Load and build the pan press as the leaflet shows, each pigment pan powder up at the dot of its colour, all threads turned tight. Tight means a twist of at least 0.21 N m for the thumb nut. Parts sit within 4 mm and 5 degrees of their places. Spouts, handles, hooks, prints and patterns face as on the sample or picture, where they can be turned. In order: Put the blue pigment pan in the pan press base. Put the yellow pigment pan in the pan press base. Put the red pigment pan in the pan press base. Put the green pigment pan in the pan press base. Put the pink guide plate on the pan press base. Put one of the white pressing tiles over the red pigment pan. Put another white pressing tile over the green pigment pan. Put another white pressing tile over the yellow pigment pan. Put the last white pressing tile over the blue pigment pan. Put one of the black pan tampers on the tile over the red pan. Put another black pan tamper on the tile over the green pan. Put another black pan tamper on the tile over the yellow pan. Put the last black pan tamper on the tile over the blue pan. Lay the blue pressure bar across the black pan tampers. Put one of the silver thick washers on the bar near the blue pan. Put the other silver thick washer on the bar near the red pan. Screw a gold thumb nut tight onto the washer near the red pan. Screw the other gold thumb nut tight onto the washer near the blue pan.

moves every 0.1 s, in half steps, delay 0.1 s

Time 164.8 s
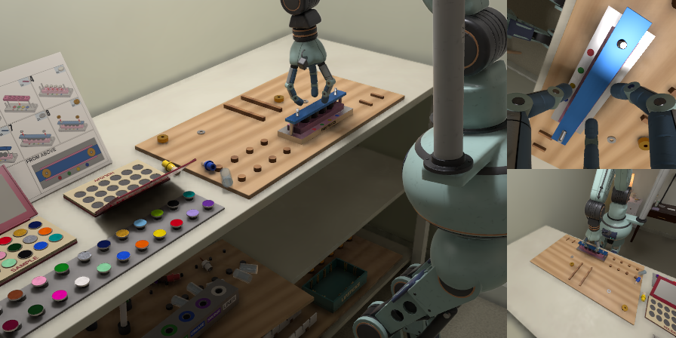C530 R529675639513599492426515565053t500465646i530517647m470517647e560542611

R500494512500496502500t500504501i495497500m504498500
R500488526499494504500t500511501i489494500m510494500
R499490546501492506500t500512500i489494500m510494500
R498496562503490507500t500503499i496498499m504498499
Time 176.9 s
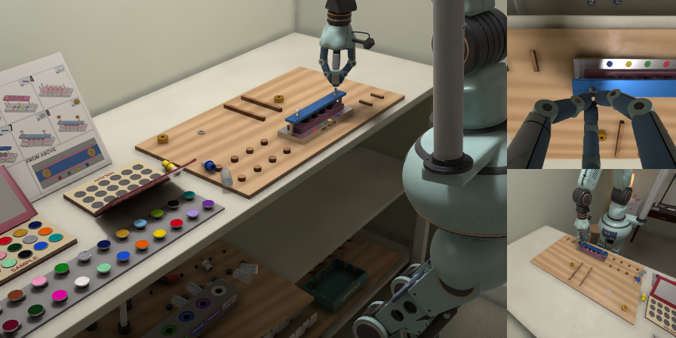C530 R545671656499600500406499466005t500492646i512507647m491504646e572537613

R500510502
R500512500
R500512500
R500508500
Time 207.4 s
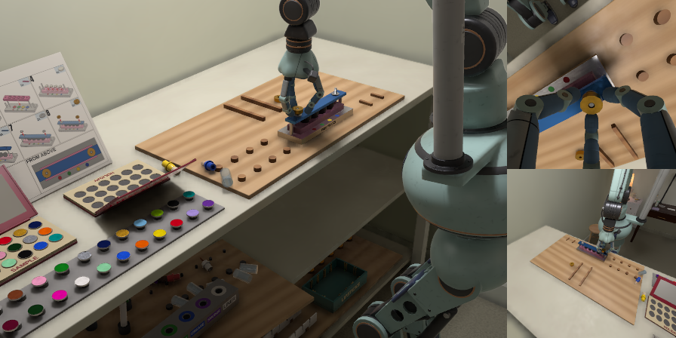C530 R519676624500600500401500512032t500476647i521512647m479512647e559539602

R500500500500394500500
R498500500500394500500
R500500500500392500500
R500500500500392500500
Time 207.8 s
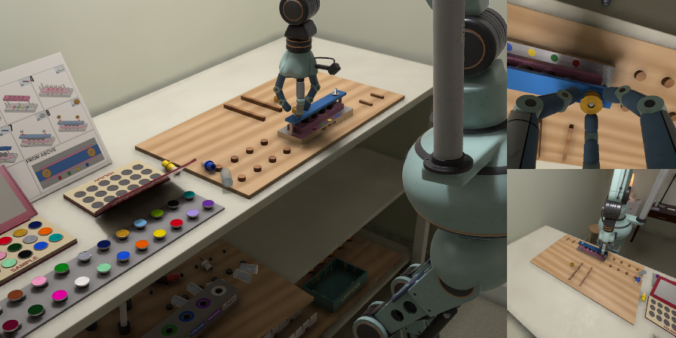C530 R519676624499600500429499429033t500476647i521512647m479512647e559539602

R500500500500392500500
R500500500500392500500
R500500500500392500500
R500500500500394500500
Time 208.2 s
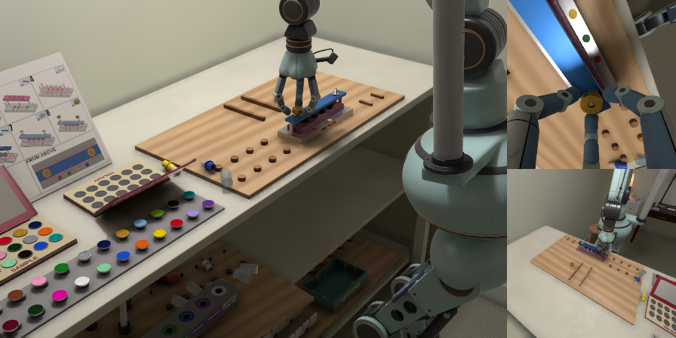C530 R519676624499600500502500400033t500476647i521512647m478512647e559539602

R500500500502392500500
R500500500502400500500
R500500500500436500500
hold
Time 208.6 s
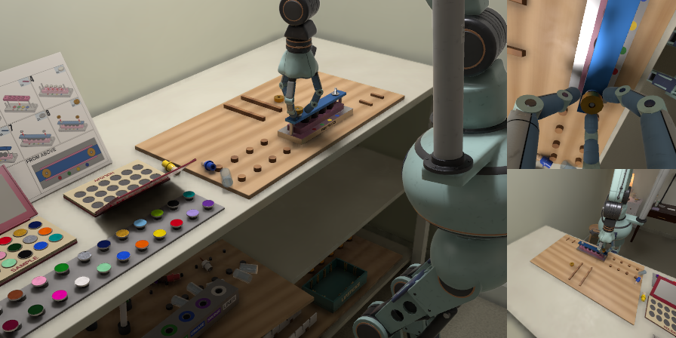C530 R519676624499600500569501428033t500476647i521512647m478512647e559539602

hold
R500500500500500500500
hold
Rt500505500i495497500m505498500
R500500500500494500500
R500500500500490500500t500506500i495497500m505498500
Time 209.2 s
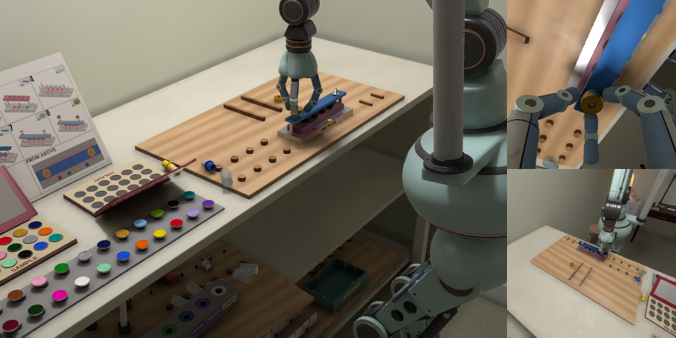C530 R519676624499600500572500431029t500478647i519511647m480511647e559539602

R500500500500492500500t500501500m505497500
R500500500500504500500i500499500m502498500
R500500500500546500500t500505498i495496497m505497498
R500500500500588500500t500509496i490494495m508495495
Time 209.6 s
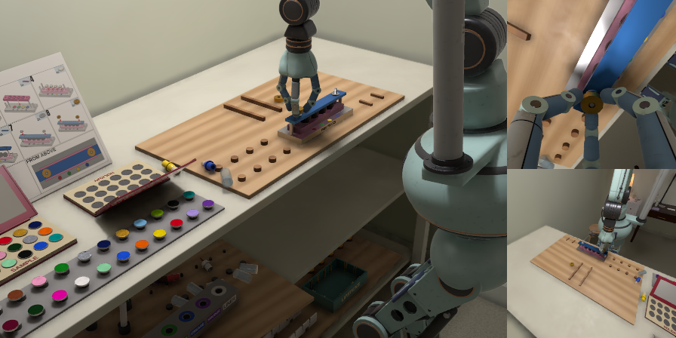C530 R519676624499600500571500430025t500479647i518510648m483510648e559539602

R500500500500608500500i489495495m508495495
R500500500500612500500t500509496i488495495m509494495
R500500500500610500500i487495494m509493495
R500500500500612500500t500509496m510493495
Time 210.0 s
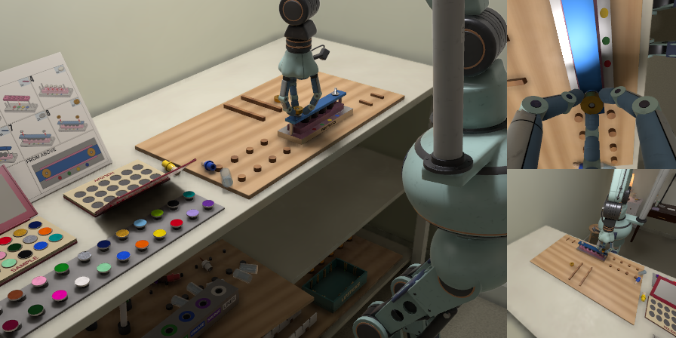C530 R519676624500600500511500401022t500481647i517509647m484510646e559539602

R498500500500612500500
R498500500500614500500
R498500500500612500500
R498500500500612502500
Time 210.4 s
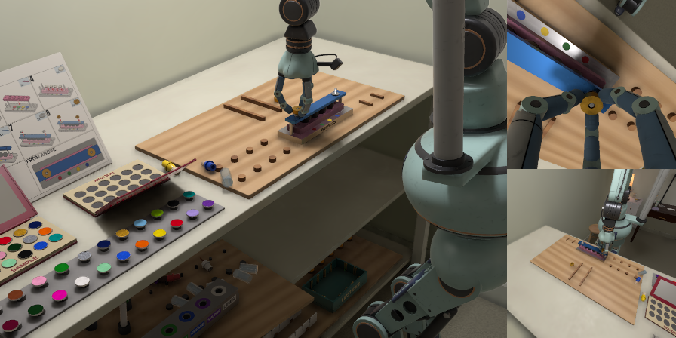C530 R519676624500600500434500425022t500481646i517509647m484510646e559539602

R498500500500612502500
R498500500500612500500
R498500500500612500500
R498500500500612500500i487497494m510492494
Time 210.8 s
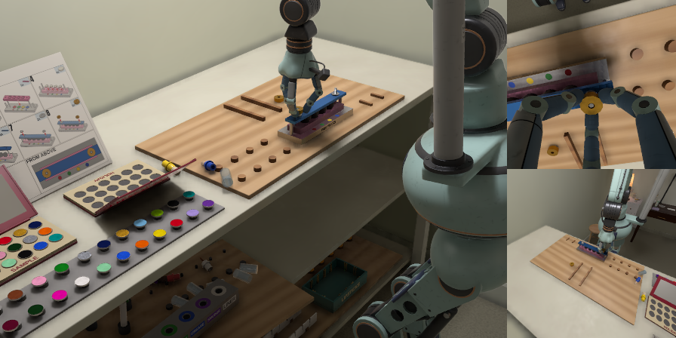C530 R519676624499600500400499499022t500481647i517508646m484510646e559539602

R500500502500612500500
R500500502500612500500
R498500500500612500500
R500500500500610502500
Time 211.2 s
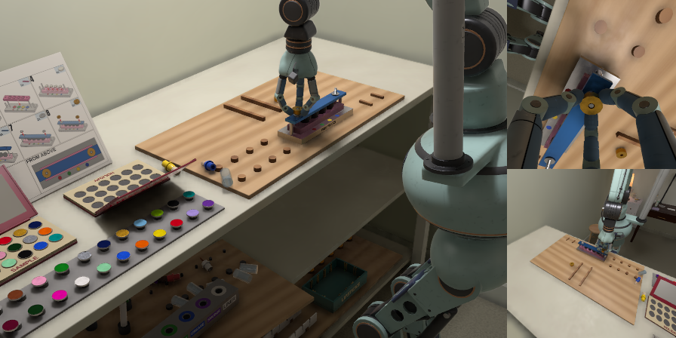C530 R519676624500600500432500573022t500481647i516509646m484509646e559539602

R500500502500612502500
R500498502500612500500
R500500500500612500500
R500500500500612500500i489496495m512494494
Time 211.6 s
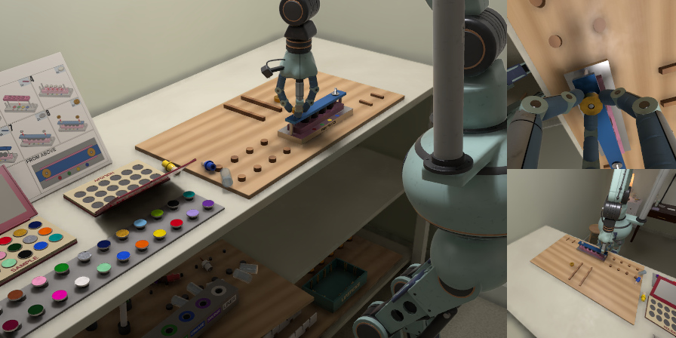C530 R519676624499600500519500598022t500481646i516510646m483509646e559539602

R500498500500612500500
R500500500500610500500
R500500500500610500500
R500500500500612500500
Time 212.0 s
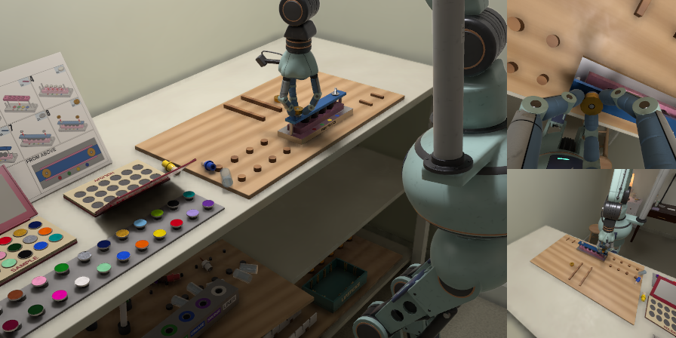C530 R519676624499600500579501561022t500481646i516510646m483510646e559539602

R500500500500612500500
R500500500500604500500
R500500500500564500500
R500500500500524500500
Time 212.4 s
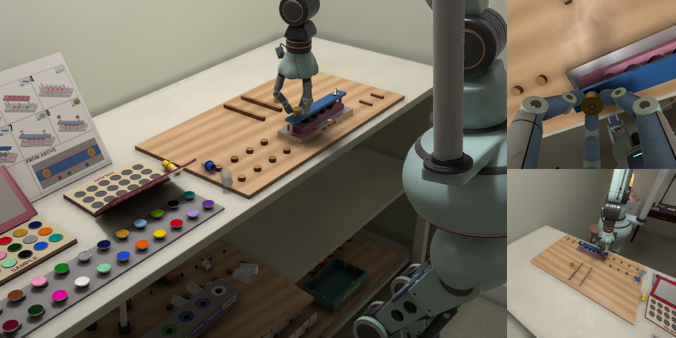C530 R519676624499600500599501485022t500482646i516510646m484510646e559539602

hold
hold
R500498500500496500500t500506498i491496497m508494496
R500498500500490500500t500502499i497499499m503498499
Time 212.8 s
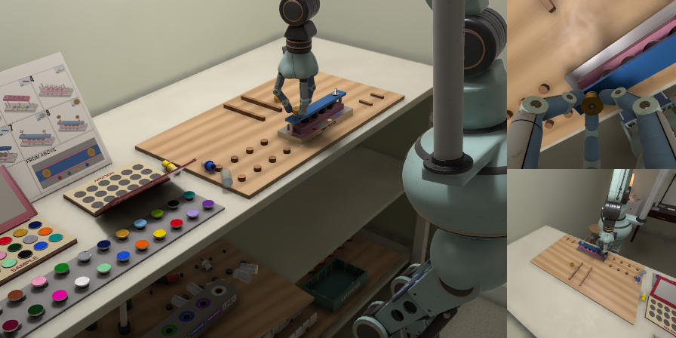C530 R519676624499600500597501474022t500482646i516510646m484510646e559539602

R500500500500478500500t500499500i501500500m499501500
R500500500500464500500t500497500i503501500m497502500
R500500500500434500500t500496500i504502500m497503500
R500500500500408500500
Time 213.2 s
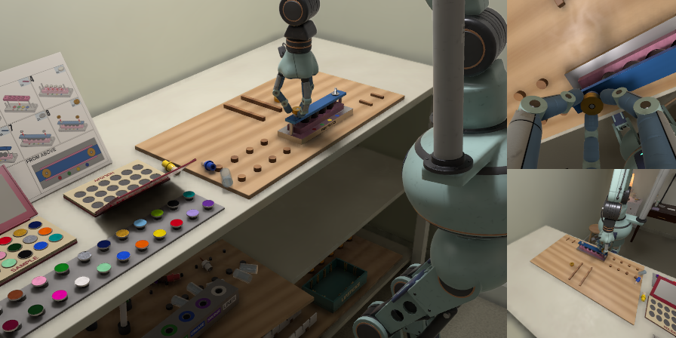C530 R519676624499600500600501496027t500479647i518511647m481511647e559539602

R500500500500396500500m499501500
R500500500500392500500
R500500500500392500500t500499500m499500500
R500500500500394500500i501500500
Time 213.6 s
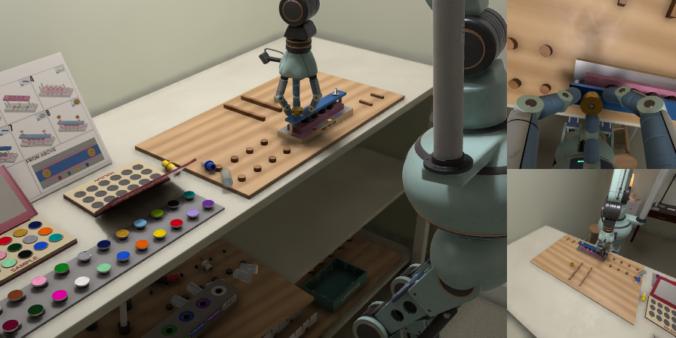C530 R519676624499600500574501567032t500476647i520513647m480512647e559539602

R500500500500392500500
R500500500500394500500
R500500500500394500500
R500500500500392500500
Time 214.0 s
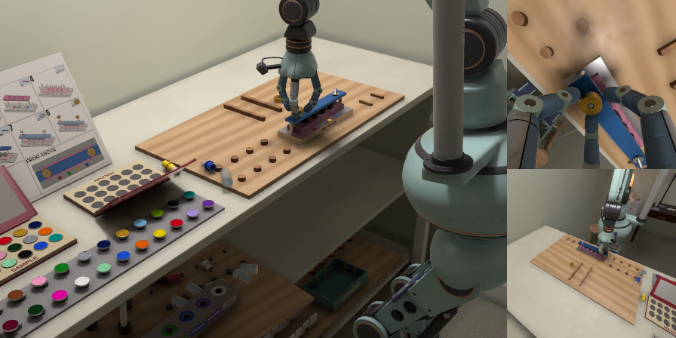C530 R519676624500600500504500600033t500476647i521513647m479512647e559539602

R500500500500392500500
R500500500500394500500
R500500500500392500500
R500500500500394500500
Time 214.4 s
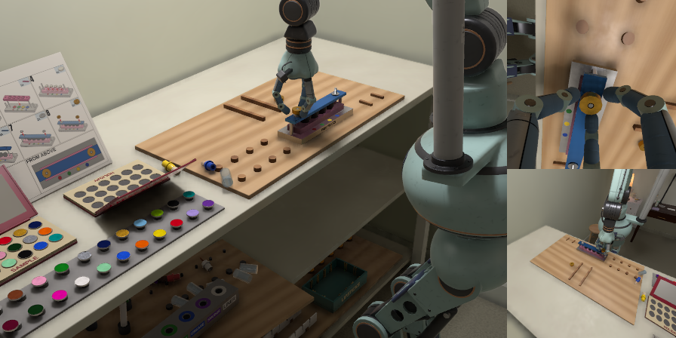C530 R519676624499600500431499572033t500476647i521513647m479512647e559539602

R500500500500394500500
R500500500500392500500
R500500500500392500500
R500500500500392500500
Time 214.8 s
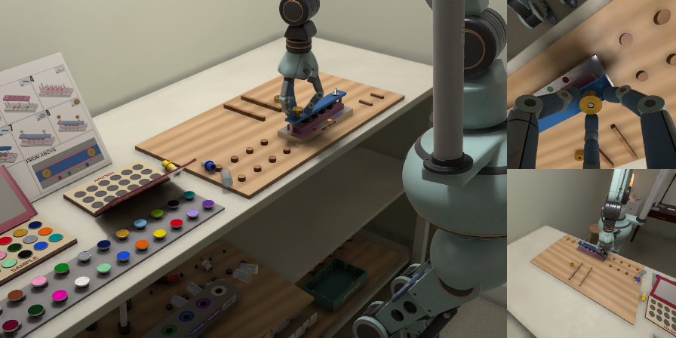C530 R519676624499600500400499501033t500476647i521513647m479512647e559539602

R500500500500394500500
R500500500500394500500
R500500500500392500500
R500500500500392500500
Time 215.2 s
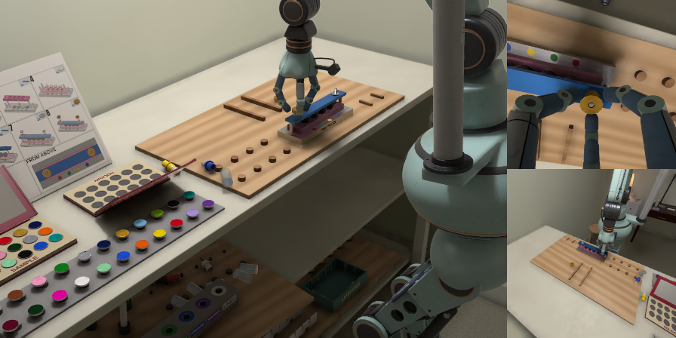C530 R519676624499600500423499437033t500476647i521513647m479512647e559539602

R500500500502394500500
R500500500502392500500
R500500500500392500500
R500500500500392500500
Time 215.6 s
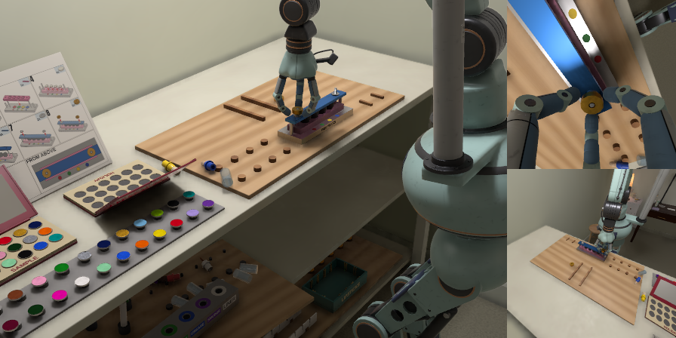C530 R519676624499600500502500400033t500476647i521513647m479512647e559539602

R500500500500394500500
R500500500500400500500
R500500500500436500500
hold
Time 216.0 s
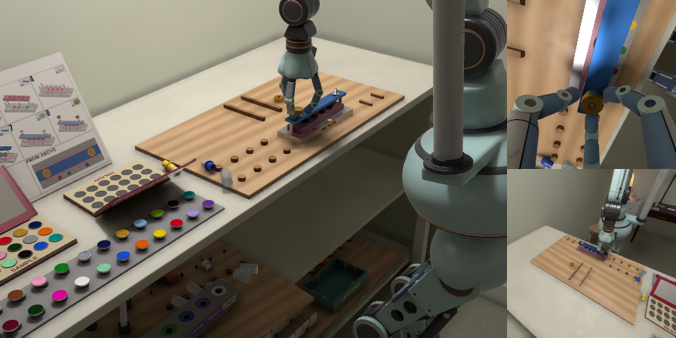C530 R519676624499600500564500423033t500476647i521513647m479512647e559539602

R500500500500496500500
hold
hold
R500500500500496500500t500505500i495497500m505497500
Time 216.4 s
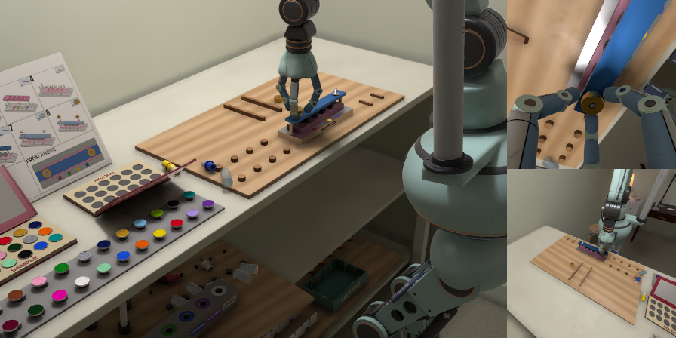C530 R519676624499600500572500431033t500476647i521513647m479512647e559539602

R500498500502490500500
Rt500505500
R500500500500504500500t500505500i495497500
R500500500498546500500t500503500i498499499
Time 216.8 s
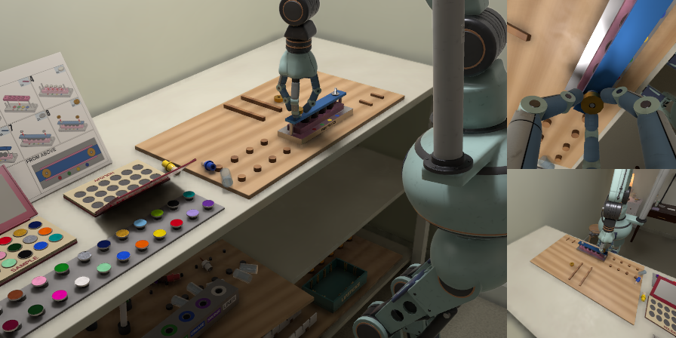C530 R519676624499600501575501433025t500480647i518511647m482510647e559539602

R500500500500588500500t500503498i494497497m506496497
R500502500500608500500t500506496i489495494m510494495
R500502498500612500500t500508496i487494494m512493494
R500500500500612500500i487494494
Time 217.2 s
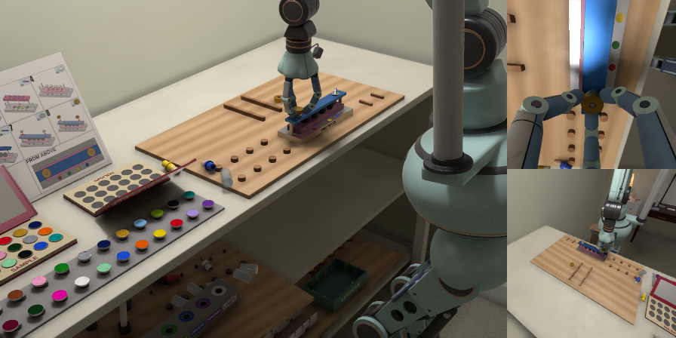C530 R519676624499600500531500405023t500481646i517509647m483510647e559539602

R500500500500612500500
R500500500500612500500
R500500500500612500500m510495495
R500500498500612500500
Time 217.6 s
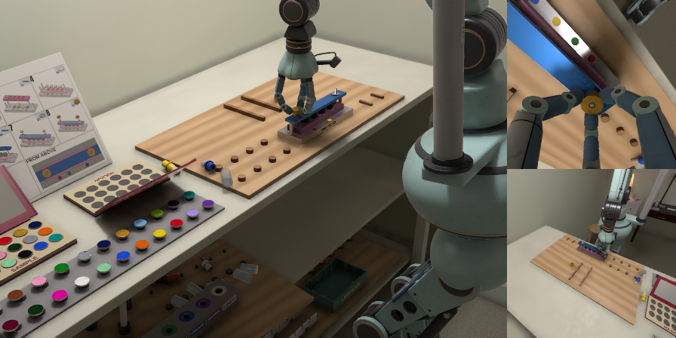C530 R519676624500600500442500419022t500481646i517509647m484509646e559539602

R500500498500612500500
R500500500500612500500
R498500500500612502500
R498500500500612502500
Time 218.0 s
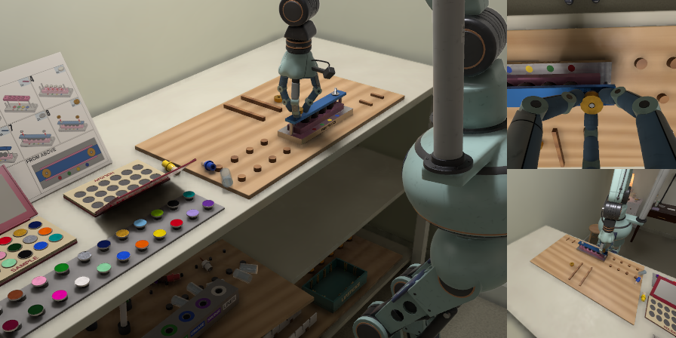C530 R519676624500600500402500479022t500481646i517509647m484509646e559539602

R498500500500612500500
R498500500500614500500
R498500500500612500500
R498500500500612502500
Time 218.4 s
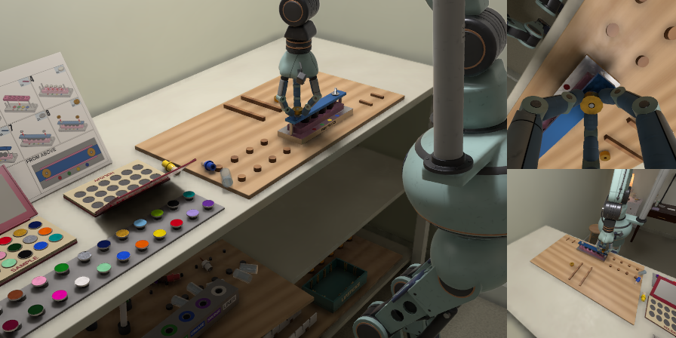C530 R519676624500600500425500567022t500481646i517509647m483508646e559539602

R498500500500612502500
R498500500500610500500
R498500500500612500500
R498500500500612500500
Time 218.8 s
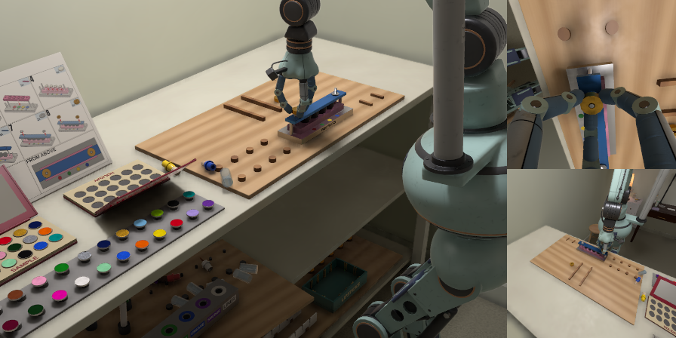C530 R519676624500600500488500599022t500481646i516509647m483509646e559539602

R498500502500614500500
R498500502500614500500
R500500502502610500500
R500500502502610500500
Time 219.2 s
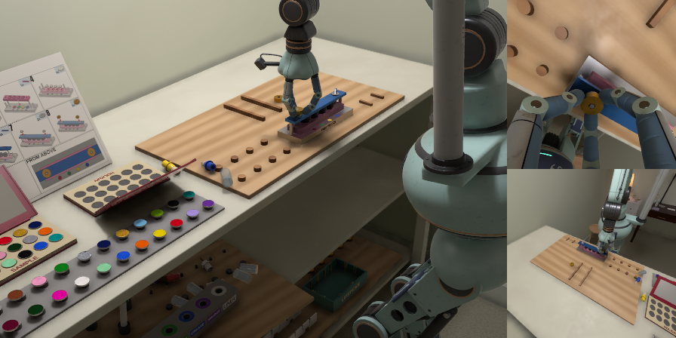C530 R519676624500600500573501568022t500482646i516509647m483509646e559539602

R500500500500612500500
R500500500500612500500
R500500500500604500500
R500500500500566500500
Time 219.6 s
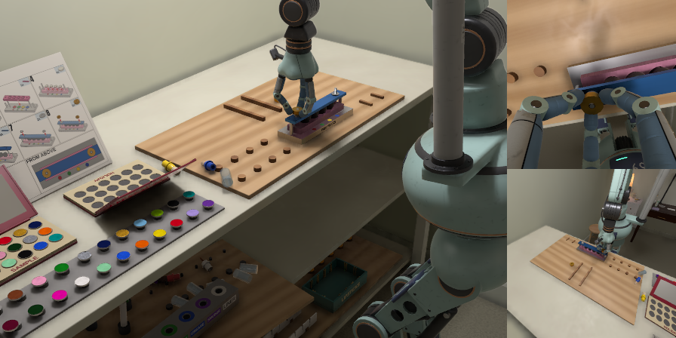C530 R519676624500600500600500493022t500482646i516509647m483509646e559539602

hold
R500500500500504500500
hold
Rt500506497i491495496m508497497
R500500500500496500500t500502499i497498499m503499499
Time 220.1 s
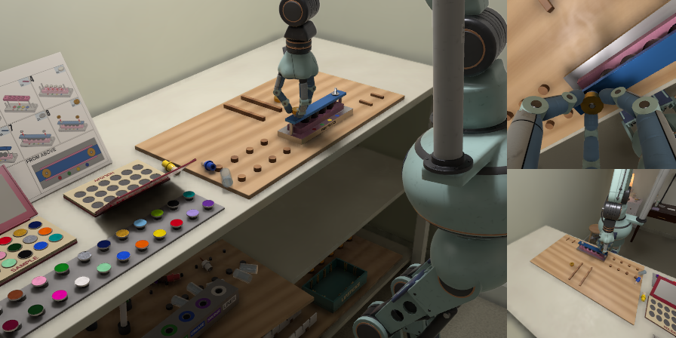C530 R519676624499600500596501473022t500482646i517509647m483509646e559539602

R500500500500490500500t500499500i501501500m499501500
R500500500500478500500t500497500i503502500m497502500
R500500500500464500500t500495500i504502500m496502500
R500500500500434500500t500496500
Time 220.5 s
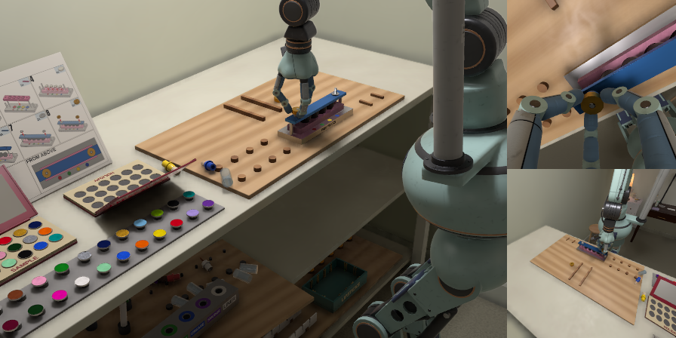C530 R519676624499600500599501484027t500480646i519511647m481510647e559539602

R500500500500408500500
R500500500500396500500m499501500
R500500500500392500500
R500500500500392500500t500499500
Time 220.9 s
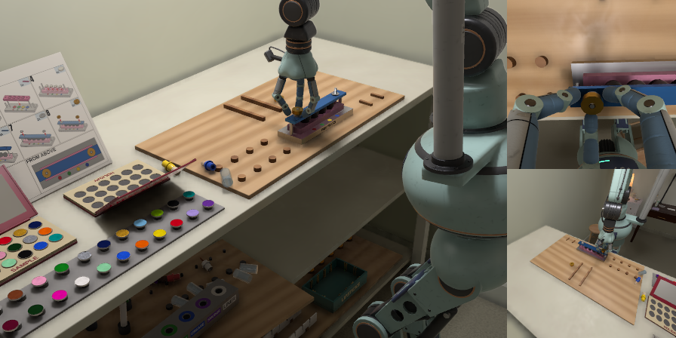C530 R519676624499600500587500549032t500476646i521512647m479512647e559539602

R500500500500392500500
R500500500500392500500
R500500500500394500500
R500500500500394500500
